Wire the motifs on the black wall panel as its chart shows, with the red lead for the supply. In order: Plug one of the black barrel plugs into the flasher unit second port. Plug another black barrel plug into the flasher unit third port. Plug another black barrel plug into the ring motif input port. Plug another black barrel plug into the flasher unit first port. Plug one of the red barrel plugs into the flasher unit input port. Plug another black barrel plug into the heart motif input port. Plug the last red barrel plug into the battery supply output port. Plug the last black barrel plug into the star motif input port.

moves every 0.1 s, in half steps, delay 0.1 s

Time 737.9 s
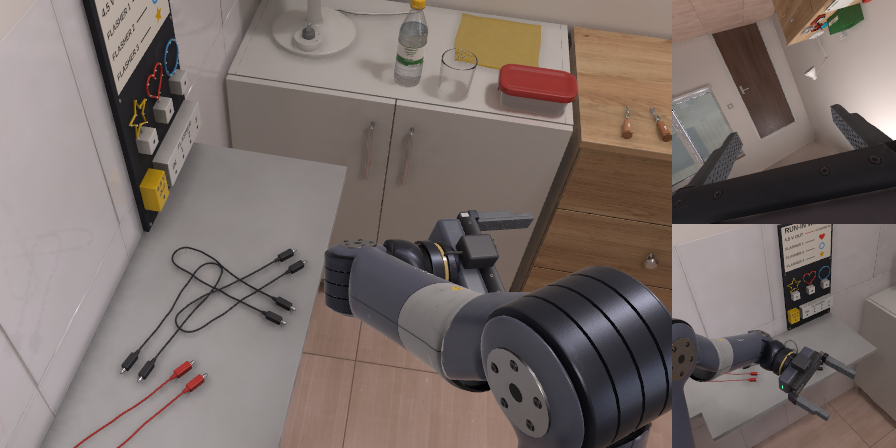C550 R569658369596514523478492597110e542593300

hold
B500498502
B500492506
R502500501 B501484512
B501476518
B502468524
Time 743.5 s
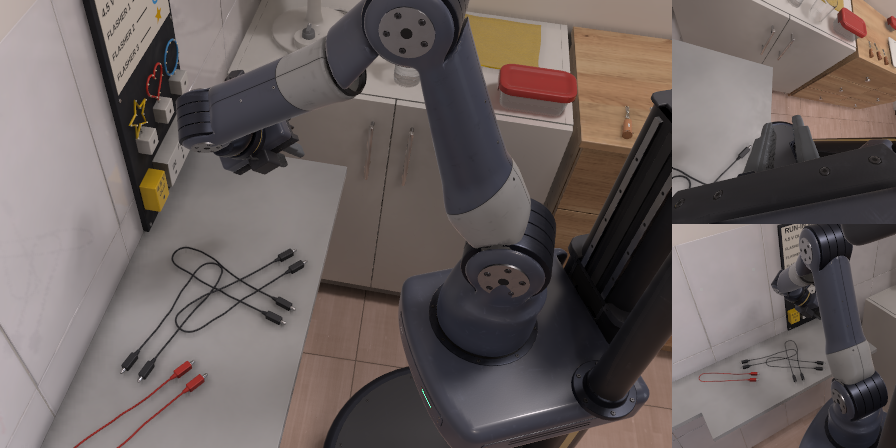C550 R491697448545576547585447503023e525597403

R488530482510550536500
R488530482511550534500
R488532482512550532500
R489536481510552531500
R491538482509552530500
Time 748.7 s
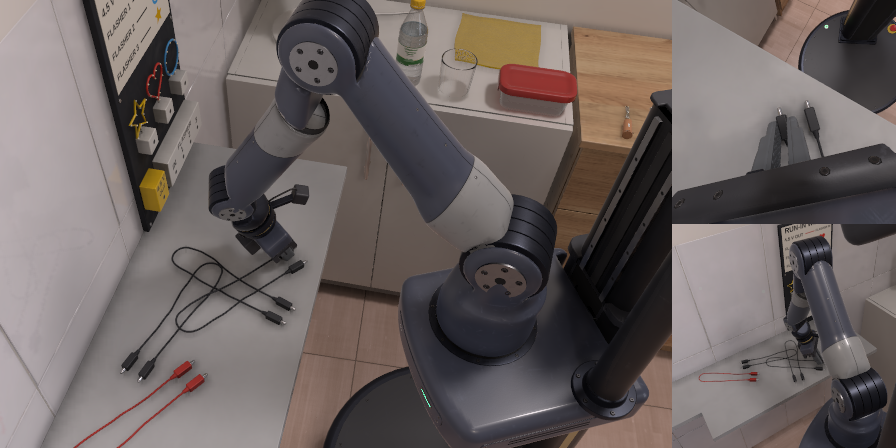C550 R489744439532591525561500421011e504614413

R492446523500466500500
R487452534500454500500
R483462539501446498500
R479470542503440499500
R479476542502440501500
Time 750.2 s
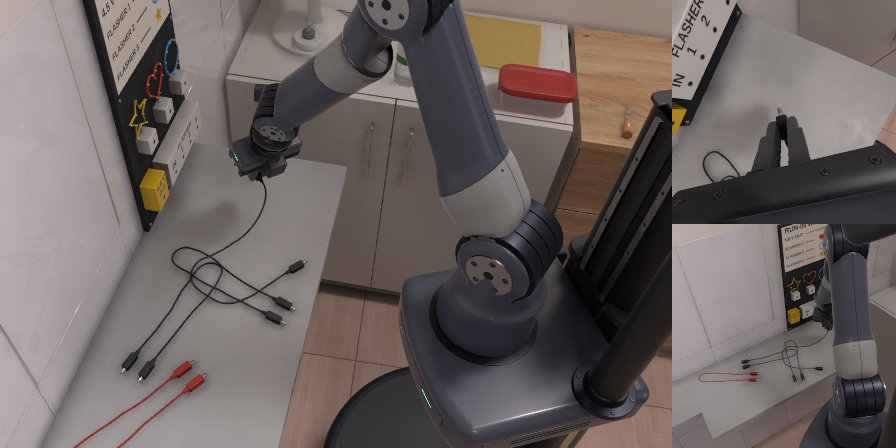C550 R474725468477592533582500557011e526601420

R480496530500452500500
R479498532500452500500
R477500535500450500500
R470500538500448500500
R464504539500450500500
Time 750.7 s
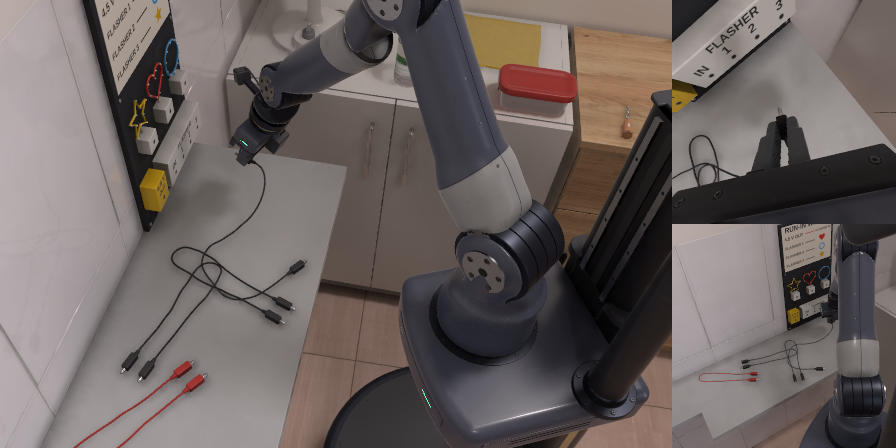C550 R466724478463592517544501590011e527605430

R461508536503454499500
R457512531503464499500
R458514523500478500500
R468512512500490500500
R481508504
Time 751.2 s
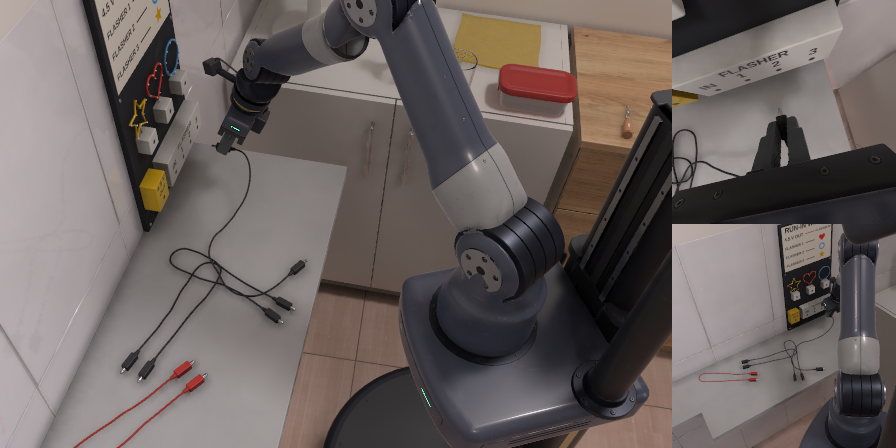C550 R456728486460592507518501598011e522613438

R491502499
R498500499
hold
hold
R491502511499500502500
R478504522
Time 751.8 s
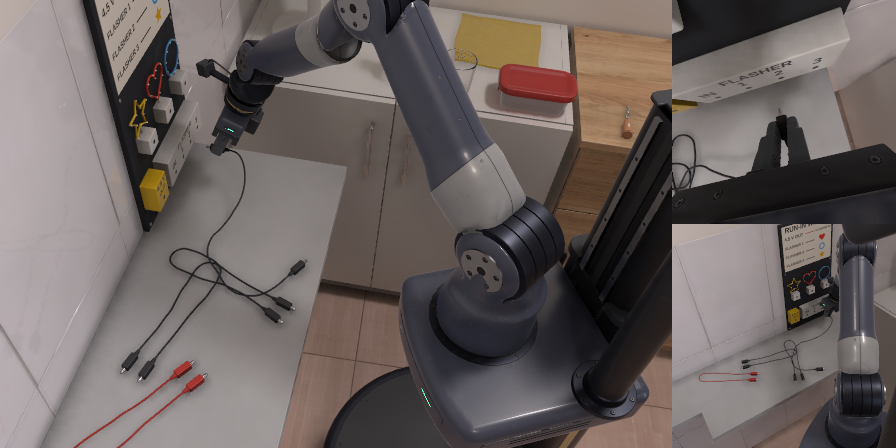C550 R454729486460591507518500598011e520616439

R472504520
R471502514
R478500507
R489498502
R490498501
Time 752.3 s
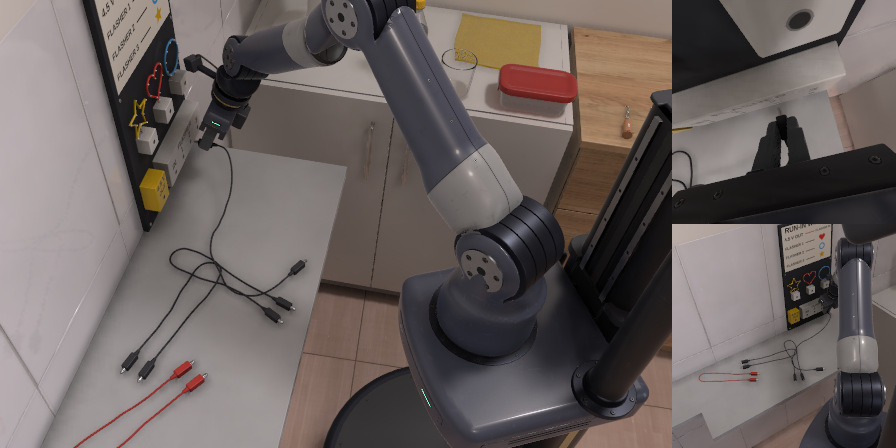C550 R448730491460591506518501598011e516620441

R490498501
R490498501
R486496503
R483496503
R481496504
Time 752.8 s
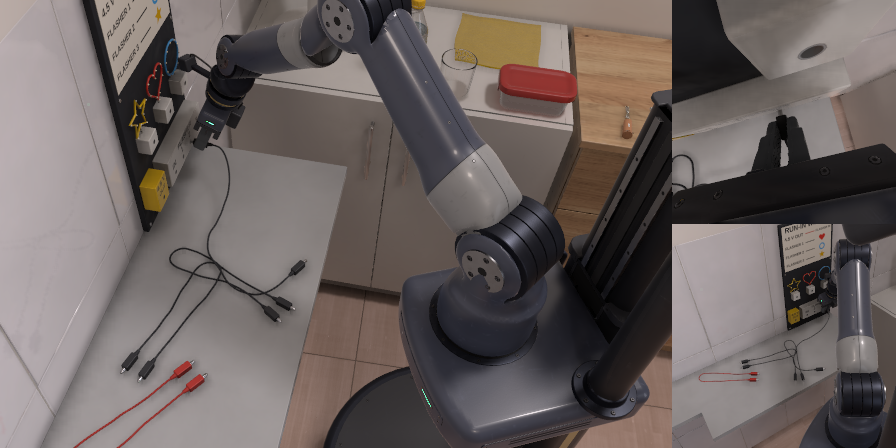C550 R445730491461592506517501598011e515622442

hold
hold
hold
hold
R494498501
R499500502
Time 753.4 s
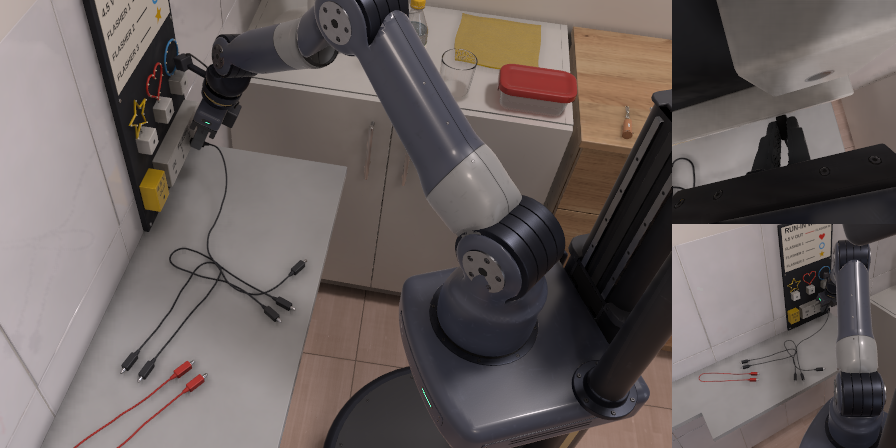C550 R444730491461592506517501598011e514622442

R502500501
R503500499
hold
R503498499
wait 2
R503498499500502500511
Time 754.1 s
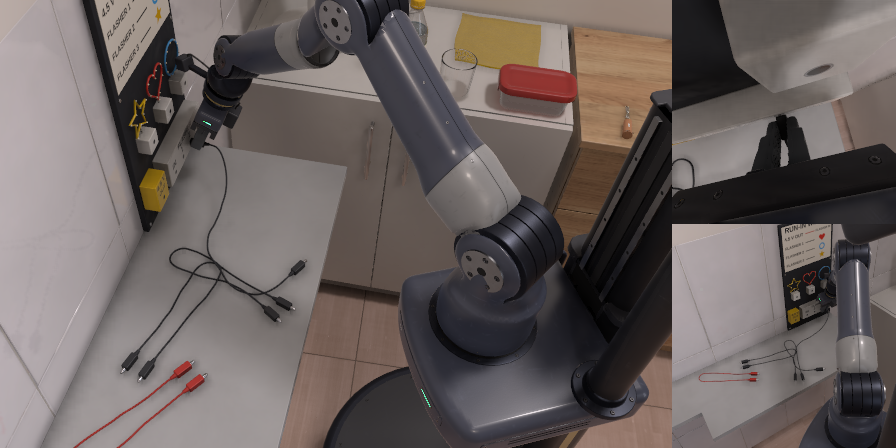C550 R444730491460591506517501598011e515622442

hold
hold
hold
R504496498
R507488497
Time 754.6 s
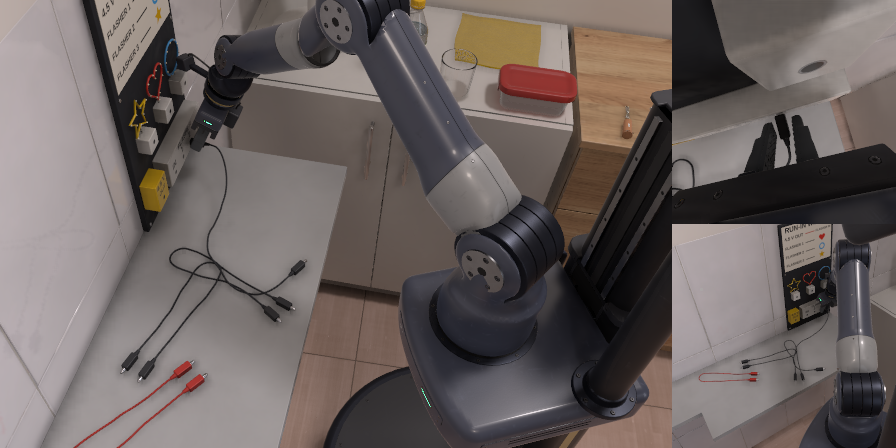C550 R444730491460591507518501598022e515622442

R513476494500496500500
R524464490500492500500
R536462476500482500500
R543470457500468500500
R545480444500454500500
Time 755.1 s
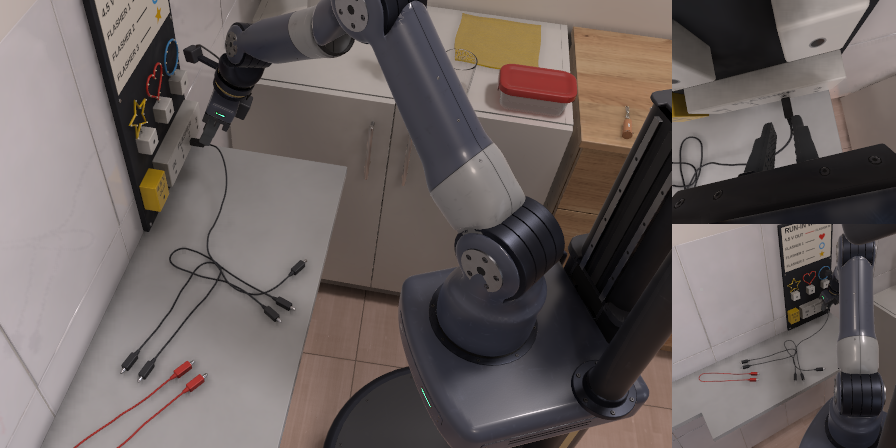C550 R452722486459591501504501600022e521614438

R541486439498446499500
R534492439498442499500
R530494441498440499500
R526496443498440499500
R525496445498438499500
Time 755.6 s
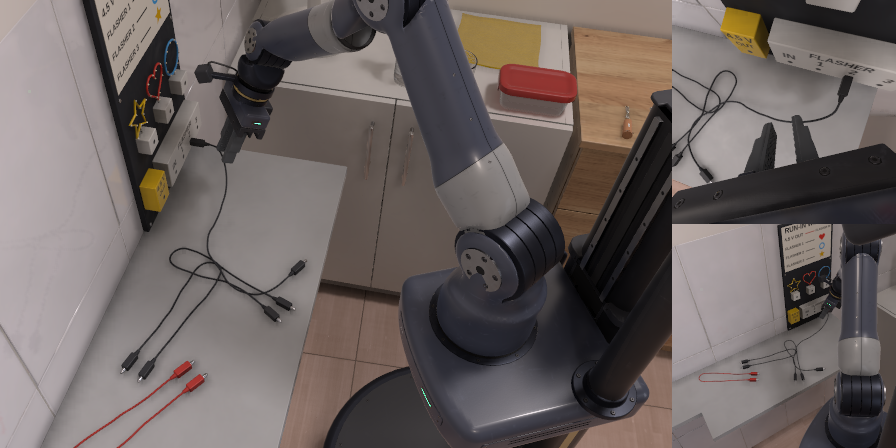C550 R461719469465591479451502587022e525609435

R523498448498440499500
R522500450501440498500
R522502450501440498500
R522502450498440499500
R521502451498440499500
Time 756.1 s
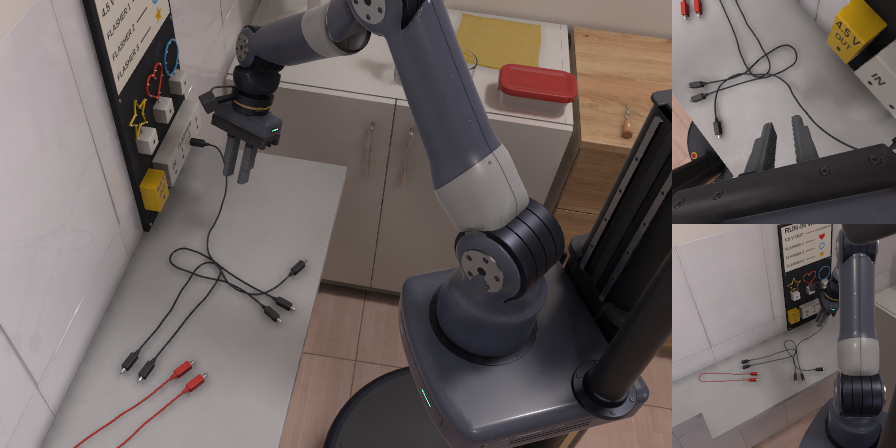C550 R467719457481591464414502552022e524609434

R520502453501440498500
R521504451501440498500
R520504448499440497500
R520504448499440497500
R522506450501440498500
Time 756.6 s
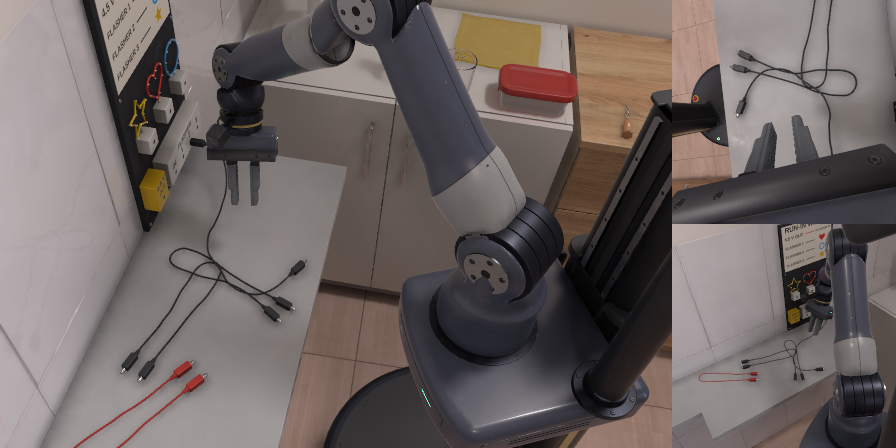C550 R472721443505591460400503496022e519609429

R522508450500440500500
R522510445500440500500
R523512444501442498500
R527514439501442498500
R528520437501444498500
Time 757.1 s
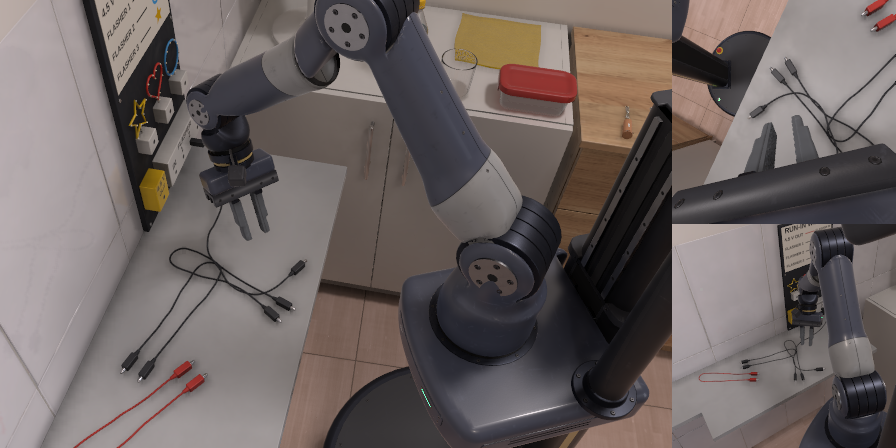C550 R478724428526592470419504442022e515608420

R529526440501450498500
R527532446500460500500
R525534459500476500500
R521532476500488500500
R513524487
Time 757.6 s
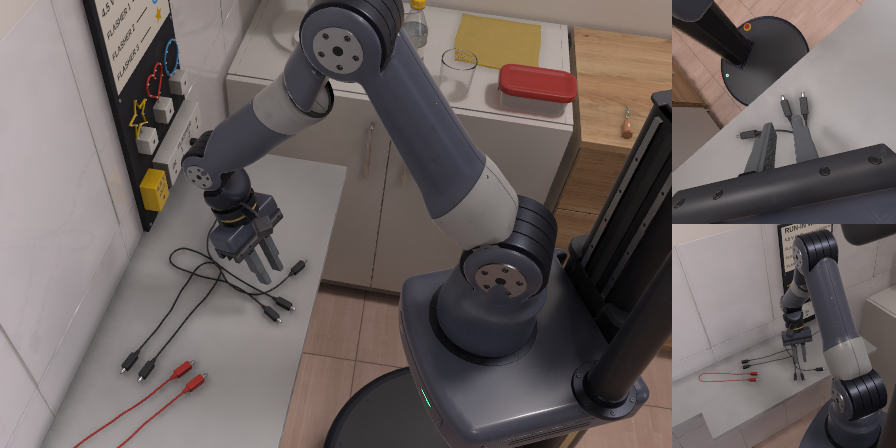C550 R485732414536591482445505417022e510608410

R508514496
hold
hold
hold
R504500498500500500495
R508502496
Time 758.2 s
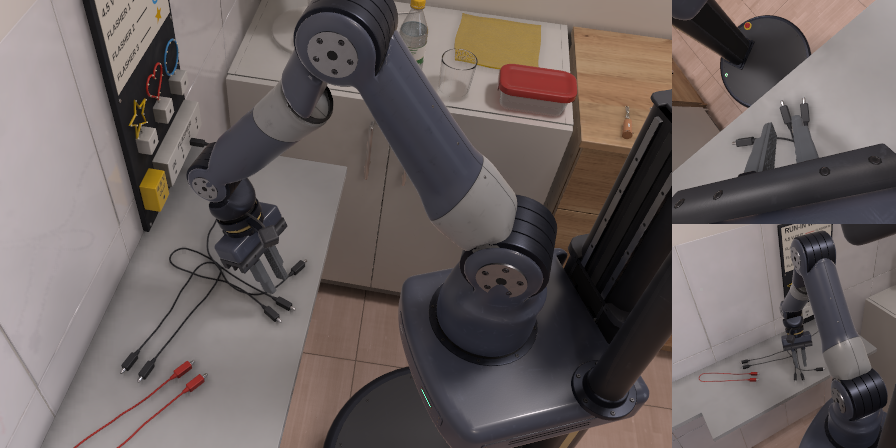C550 R487735413536591482446505416022e509609410

R512504493
R516506491
R521510490500498500500
R525516488
R523522487500496500500
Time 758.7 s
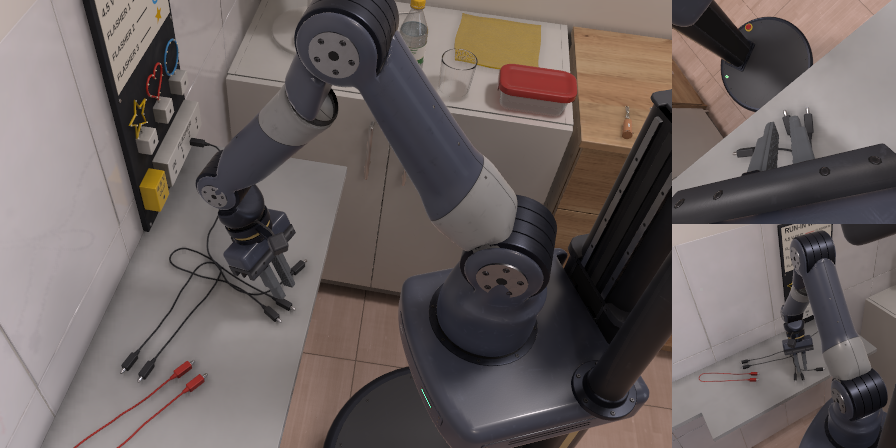C550 R491737411536591482446505416017e509609409

R519526489
R514530493500498500500
R507530497500498500500
R496526502
R487518508
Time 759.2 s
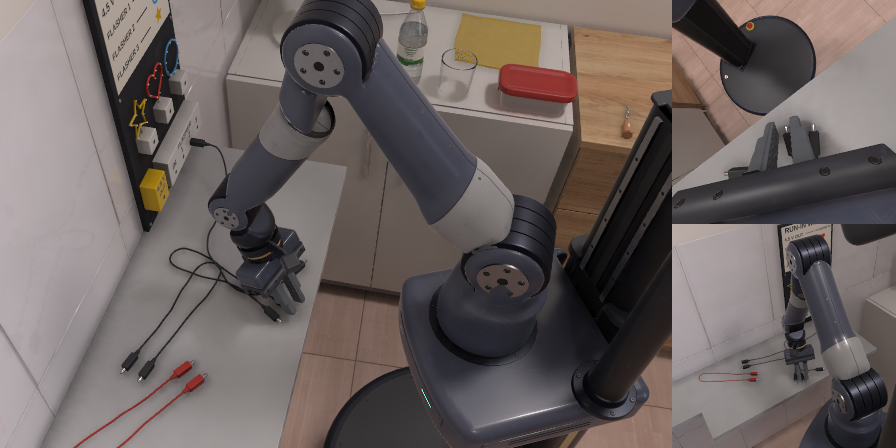C550 R494745409537591483448505414017e505612410

R482510512
R483504510
R488502507
R494502506
hold
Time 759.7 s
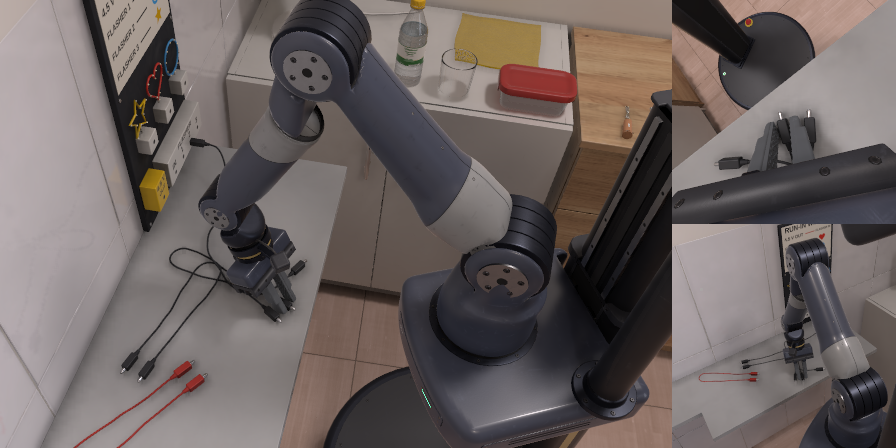C550 R491747411538591483448505414017e502616411

hold
hold
R499502502501500503483
hold
R499502502502500501500
hold
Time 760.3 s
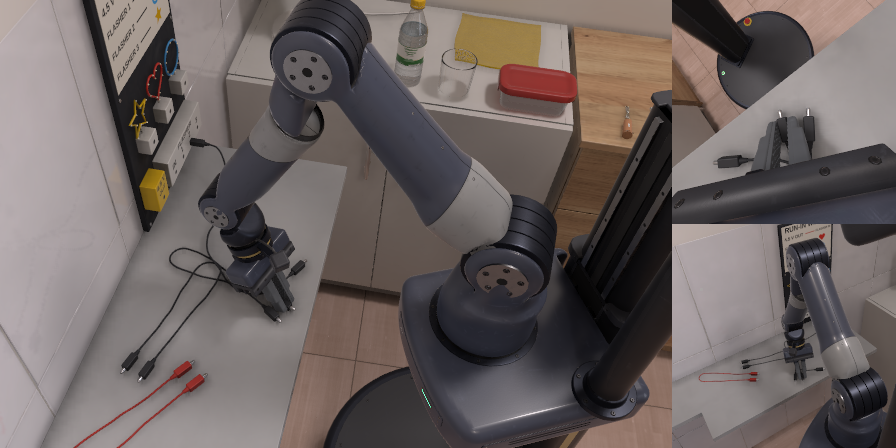C550 R490747412537591483448504414011e502616411

R501496503
R501488503
R501474503502502501500
R501458506500506500500
R495446521500518500500
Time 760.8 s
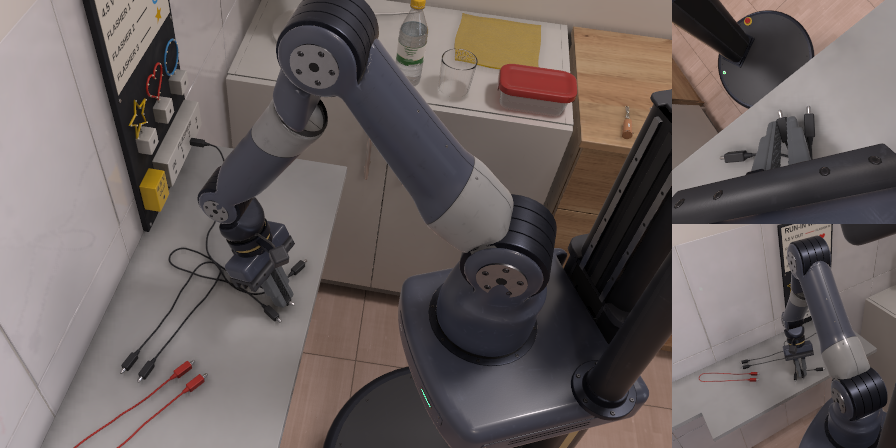C550 R490743412536592483447505415011e504614411

R490442544500532500500
R486450560498546499500
R483460568498556499500
R482472570499558502500
R481478567499560502500
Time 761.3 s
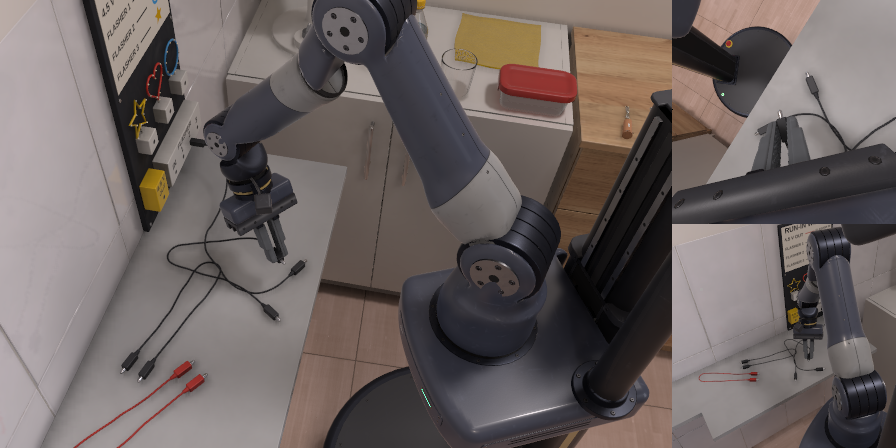C550 R485729428525592468416504447011e515608421

R482484563499560502500
R483488561499560502500
R484490559500560500500
R484492557500560500500
R483492554501560503500
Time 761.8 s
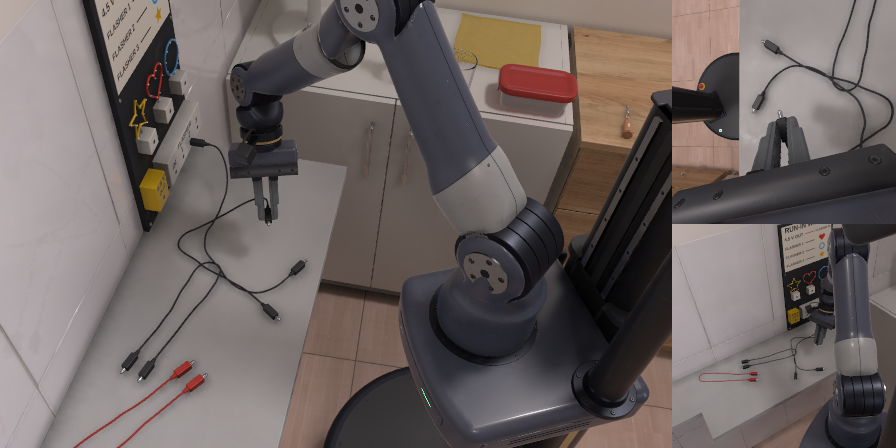C550 R481726444505591459400504496011e520609430

R483494554501562503500
R483494554499560502500
R482494553500560500500
R482494553502560501500
R482496555502560501500
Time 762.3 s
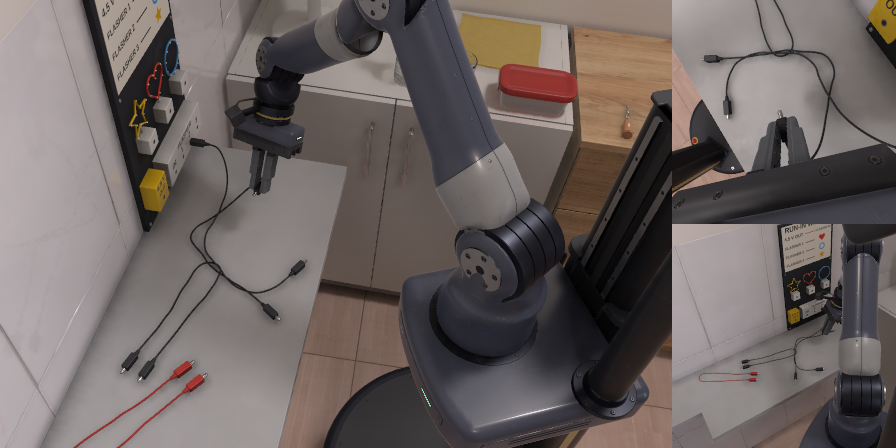C550 R476725459481591464414503552011e525610436

R482496555501560503500
R478496558501562503500
R478496558502560501500
R476498561502560501500
R472498563502560501500
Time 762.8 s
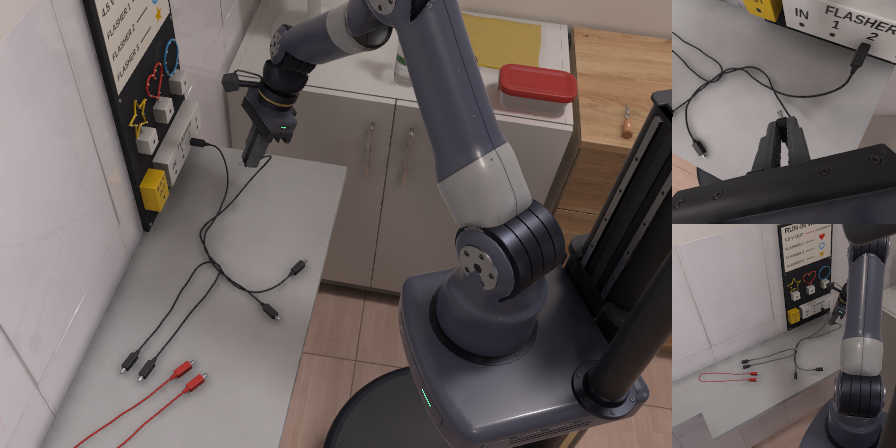C550 R469724477462591483463502593011e528610440

R468496565502560501500
R464498568502556501500
R457502568502550501500
R452510557502542501500
R455520538502526501500
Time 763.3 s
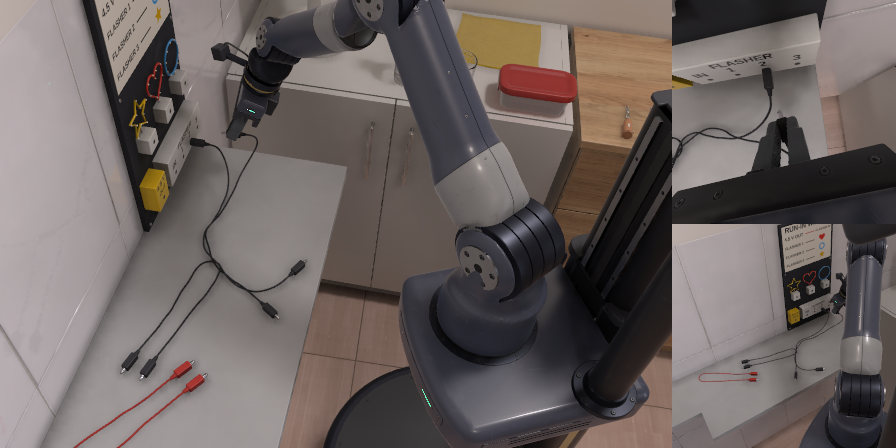C550 R459724494459591502508501600011e525614442

R465524520502514501500
R478518507
R489510502
R496502499500500500500
hold
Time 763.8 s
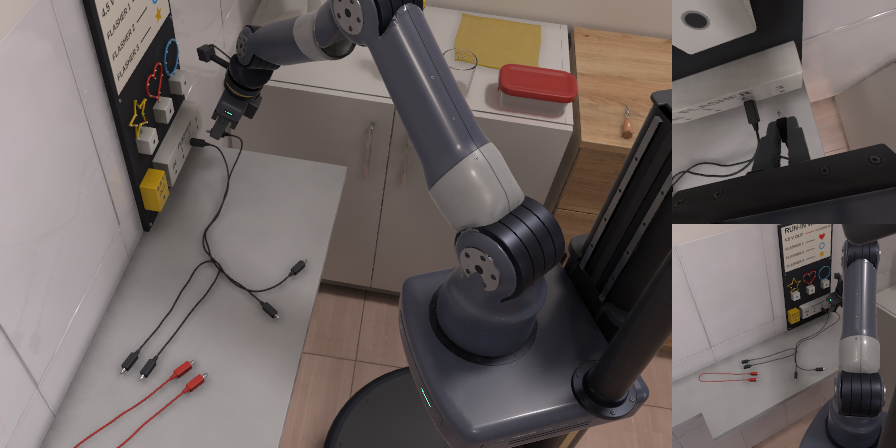C550 R452729498459591507518501598011e519621445

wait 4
R502498497
hold
hold
hold
R496500507
R490500515
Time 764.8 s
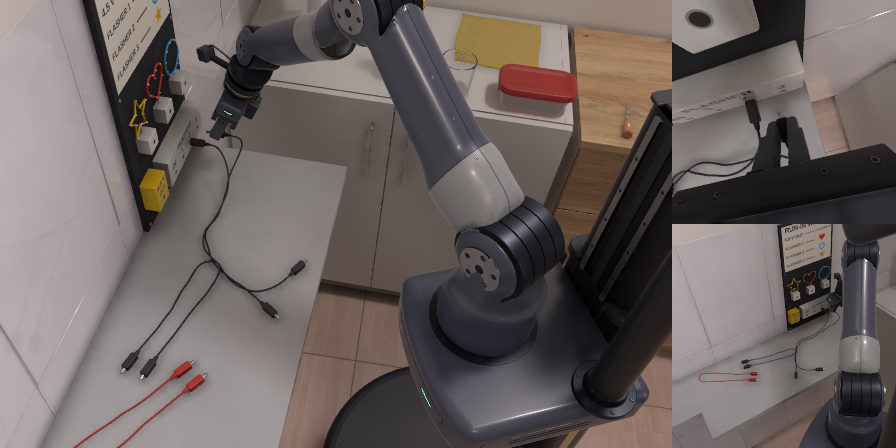C550 R452729497459591507518501598011e519621445

R487500515
R486498510
R488498504
R490498501
R492498502
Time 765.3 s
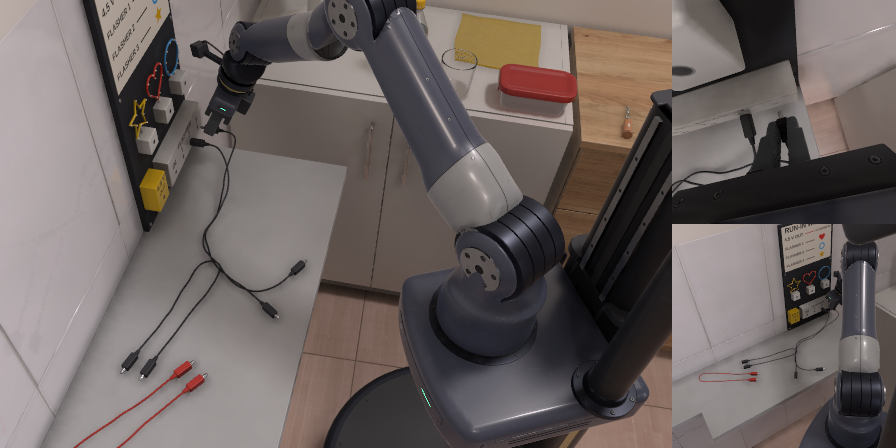C550 R449730501459591507518501598011e518624446

R490498501
R488498499
R484496502
R482496502
R480496501
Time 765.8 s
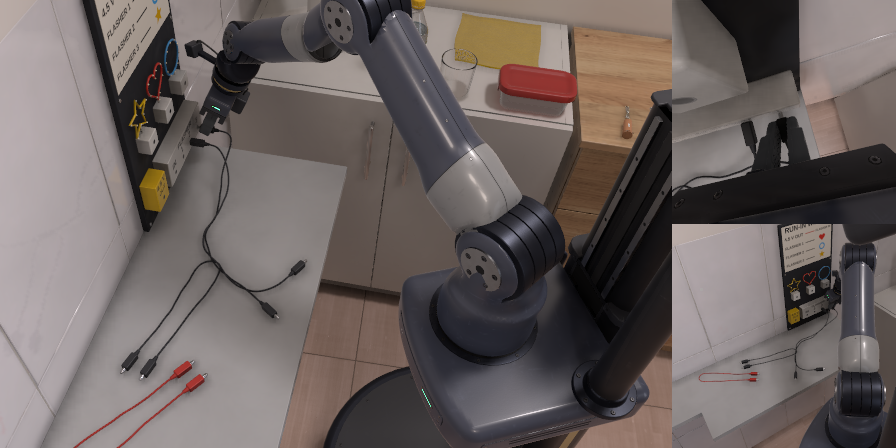C550 R446730501460592506518501598011e516626447

R482496502
hold
hold
hold
hold
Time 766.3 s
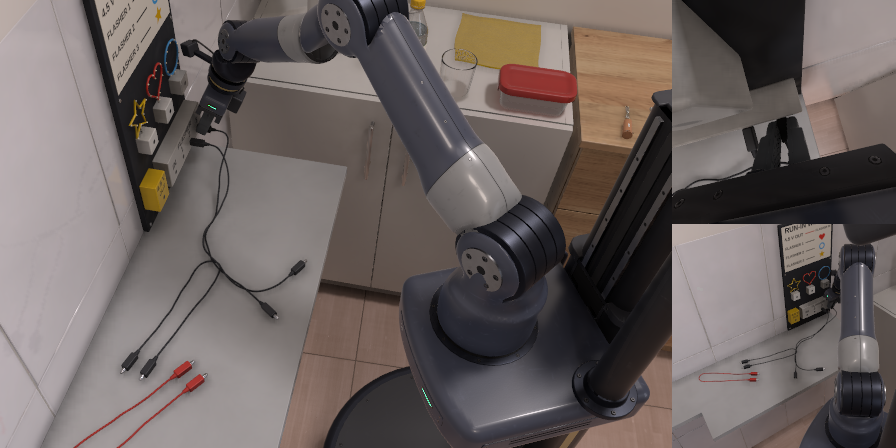C550 R445730501461592506518501598011e515627447

hold
R493498500
R498498499
R501500498
R503498499
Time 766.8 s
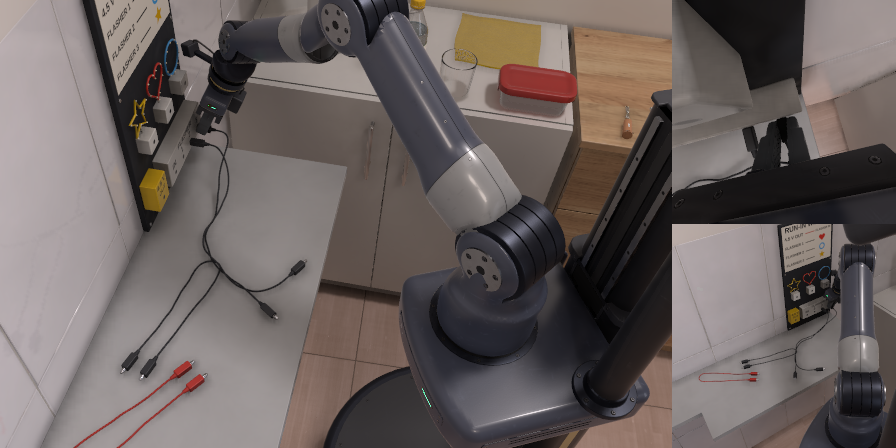C550 R445730501460591507518501598011e515626447

hold
hold
R502498497
hold
hold
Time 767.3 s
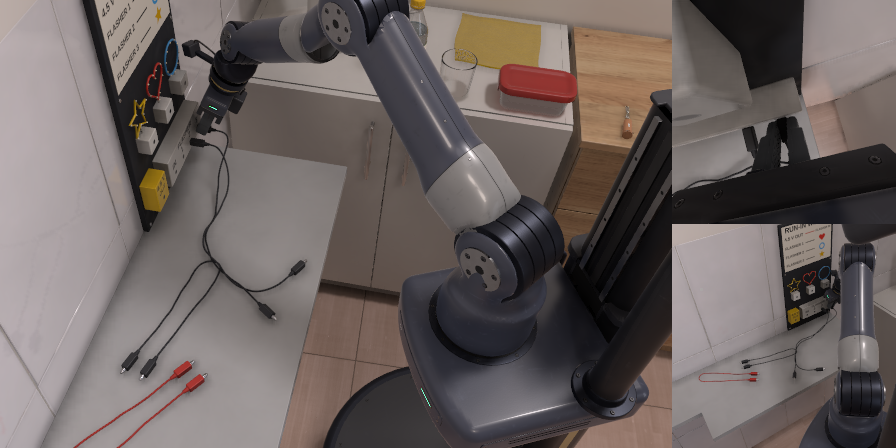C550 R445730501459591507518501598011e516626447

hold
hold
hold
hold
R504498498500500500511
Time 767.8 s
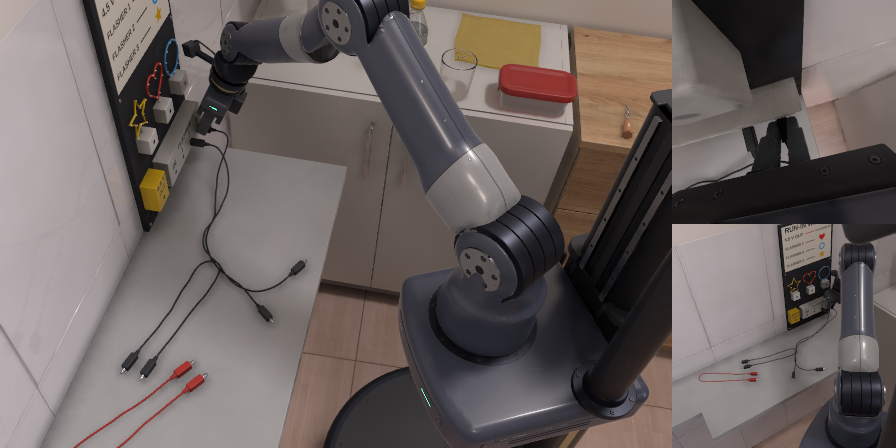C550 R445730501459591507518501598011e516626447

hold
hold
hold
R501496498
R506490499
R512480496500502500500
